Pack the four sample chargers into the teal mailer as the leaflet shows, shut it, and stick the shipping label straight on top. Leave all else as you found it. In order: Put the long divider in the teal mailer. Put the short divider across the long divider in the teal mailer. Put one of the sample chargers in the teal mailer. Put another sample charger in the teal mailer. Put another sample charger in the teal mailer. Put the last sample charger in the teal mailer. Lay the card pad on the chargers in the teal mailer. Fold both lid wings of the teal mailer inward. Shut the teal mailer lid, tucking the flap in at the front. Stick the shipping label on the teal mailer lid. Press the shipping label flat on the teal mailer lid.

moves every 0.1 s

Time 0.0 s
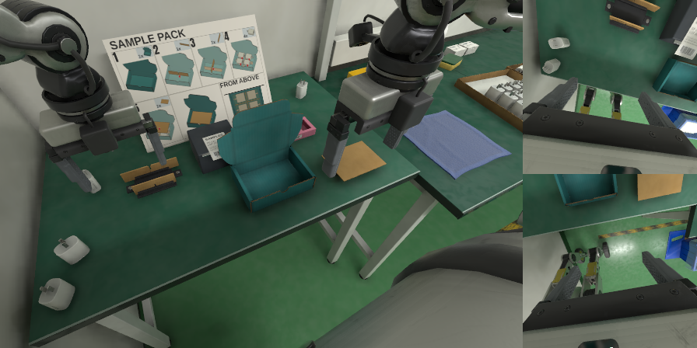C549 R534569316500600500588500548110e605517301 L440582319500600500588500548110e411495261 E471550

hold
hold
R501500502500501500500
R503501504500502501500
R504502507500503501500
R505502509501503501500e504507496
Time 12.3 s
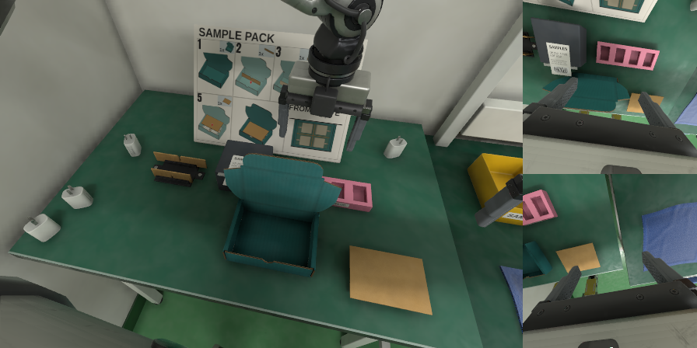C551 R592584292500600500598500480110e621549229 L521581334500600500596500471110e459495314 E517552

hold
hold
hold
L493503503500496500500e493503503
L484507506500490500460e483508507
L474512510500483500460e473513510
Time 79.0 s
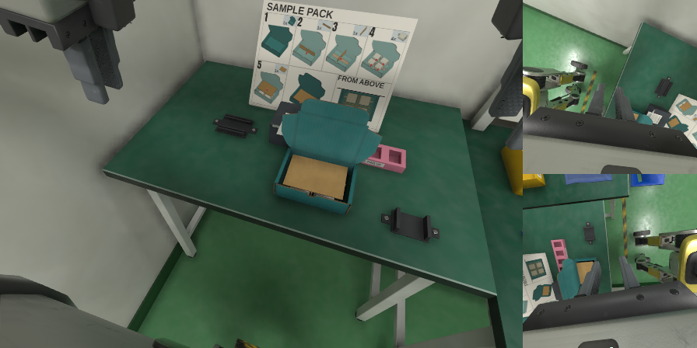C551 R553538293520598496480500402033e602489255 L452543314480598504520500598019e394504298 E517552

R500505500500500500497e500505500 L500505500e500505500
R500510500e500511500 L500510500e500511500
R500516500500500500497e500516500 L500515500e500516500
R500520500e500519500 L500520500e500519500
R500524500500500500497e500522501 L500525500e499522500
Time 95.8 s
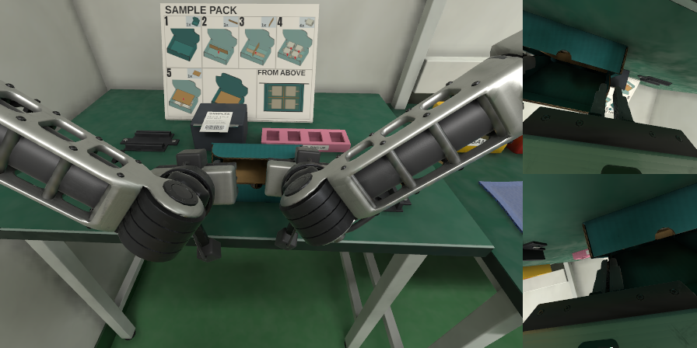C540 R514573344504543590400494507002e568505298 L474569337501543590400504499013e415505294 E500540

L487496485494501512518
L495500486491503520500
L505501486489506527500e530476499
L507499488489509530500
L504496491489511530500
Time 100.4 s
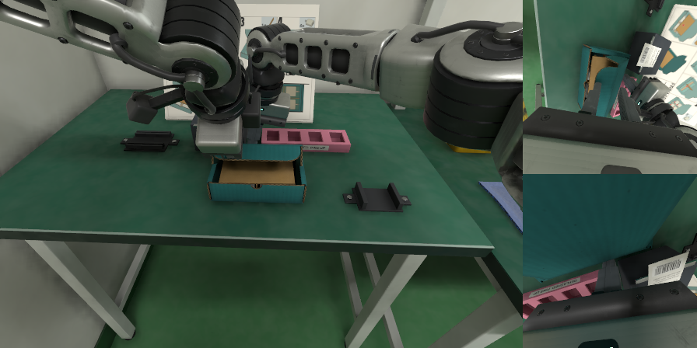C540 R491580369483597517402483504000e546521303 L486557336502582557502443582031e422484283 E500540

R500506498
hold
hold
hold
L500506503
L500511505
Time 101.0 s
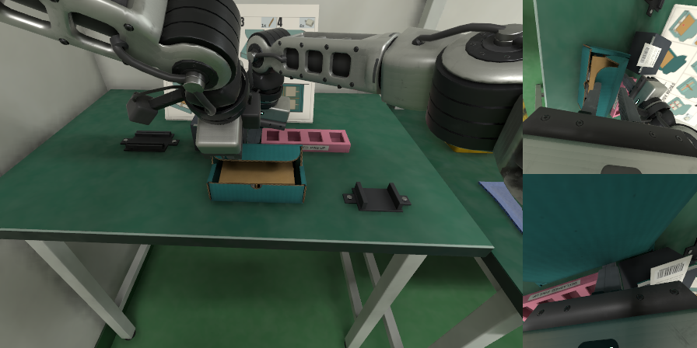C540 R491581368483597518402482504000e547521303 L486558337502582557502443582032e422484284 E500540

L500513508e505504505
L500513510
L500514510
L500515509
L500515506
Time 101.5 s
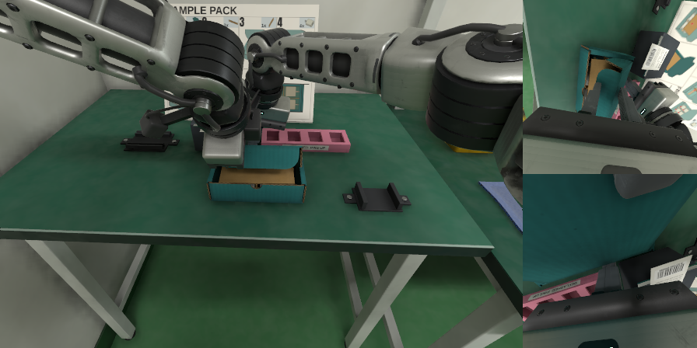C540 R491581368483597518402482504000e547521303 L486565341502582557502443582032e424487287 E500540

L500514502
L500509501501501500497
L500504501500501500508
hold
hold
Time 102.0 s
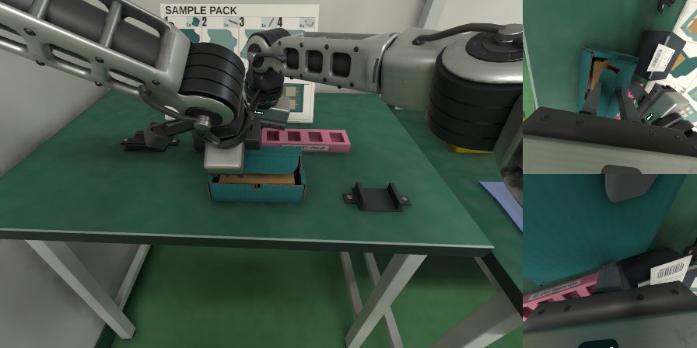C540 R491581368483597518402482504000e547521303 L486568341503582557503443582031e425489288 E500540

hold
hold
L500504501
L500507501
L500509500
L500510499
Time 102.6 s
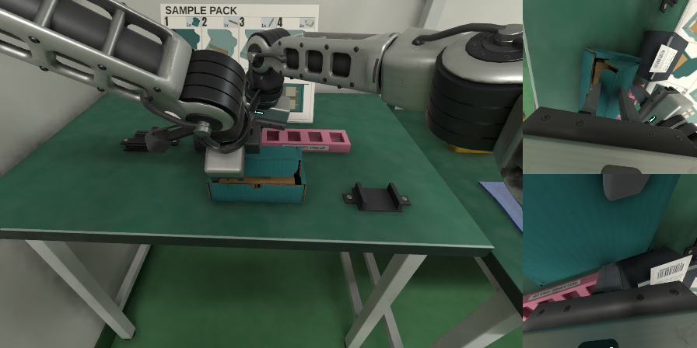C540 R491581368483597518402482504000e547521303 L486569340502582557503443582032e425489289 E500540

L500509499
L499509498499500501500
L499507497493499501500
L499505496487499501504
L500505495485500500500e498505503
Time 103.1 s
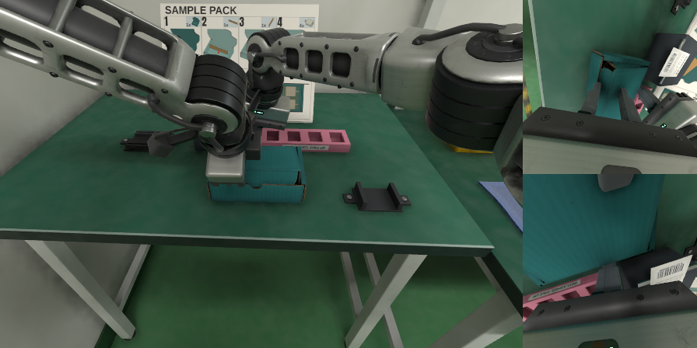C540 R491581368483597518402482504000e546521303 L486573339501586551503449586032e425491290 E500540

L500506495486501500500
L500509496488500500500
L500512496489500501500
L500509498
L500509499498500500500
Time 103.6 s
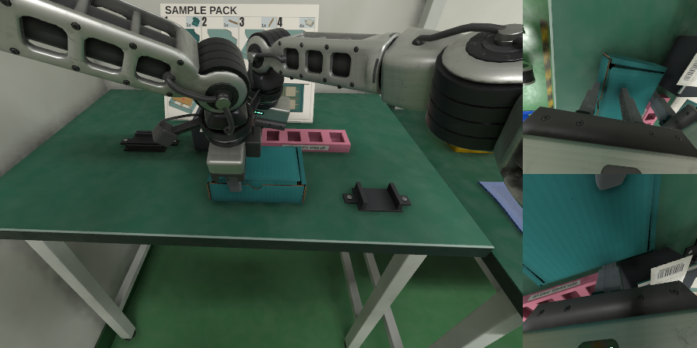C540 R491581368483597518402483504000e547521303 L486577337501595532503468595036e425495293 E500540

L500507499
L500505499
L500504499
hold
hold
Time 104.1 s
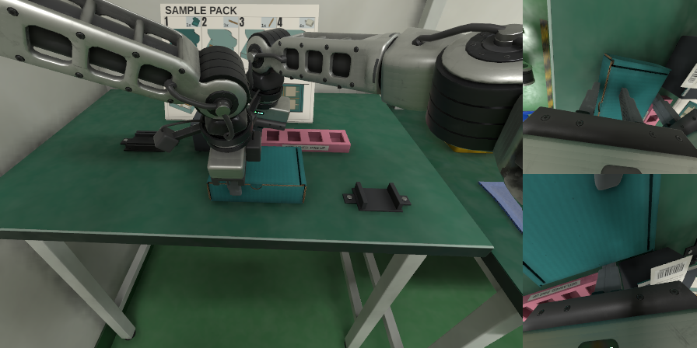C540 R491581368483597518402482504000e547521303 L486578337501595532503468595036e425496293 E500540

R501495502 L500494497
R502488504 L501486494498499498500
R505479505 L503481494496495488500
R509473505 L506483495493489478496
R511470505 L508489498490485470500e462515493
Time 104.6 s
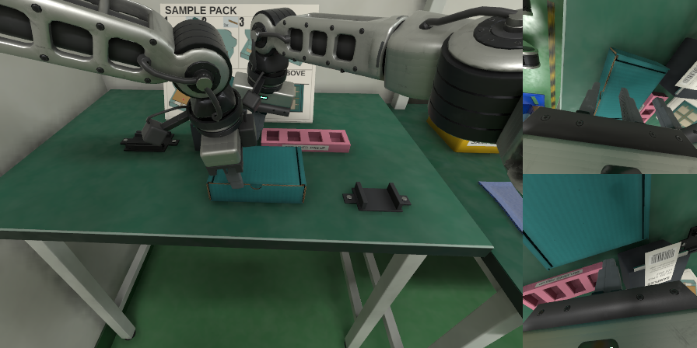C540 R494573370483597518402482504000e546518303 L487572335515595526490475596034e417496291 E500540

R512471505 L509493501489482465496
R509477504 L508494503489480464496
R506486502 L507493505488479464496
R503493501 L505491508487478465496
L502490510487478465496
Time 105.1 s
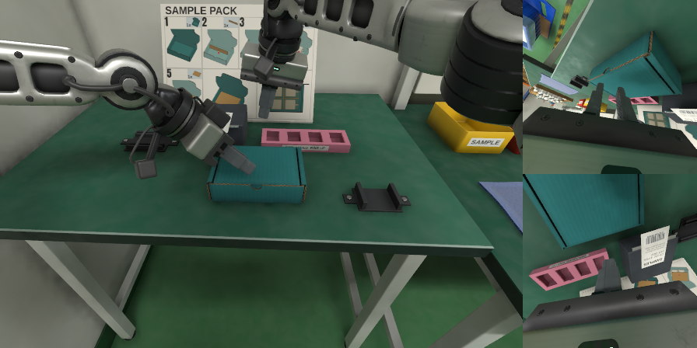C540 R498562372483597518402482504000e547514302 L491567337565573523450518585024e396512286 E500540

L500490512488477466500
L497490515487476467500
L494491517487475468500
L490493520486474469500
L487495522486473470500
